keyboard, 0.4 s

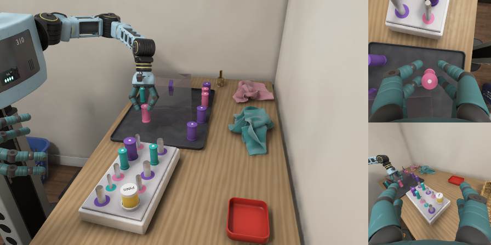R -317 359 496, 78 26 57, 54 17 -82, 112, tips 19 -66 131, 19 66 131, -19 66 131, -19 -66 131. L -157 555 999, -3 93 -38, -100 0 8, 25, tips 19 21 131, 19 -21 131, -19 -22 132, -19 22 132. Base. Camera 682, 0 53 85, 100 1 0

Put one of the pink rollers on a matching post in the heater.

L> a13 r44 s94 q8 middle 0 1 0 ring 0 -1 -1
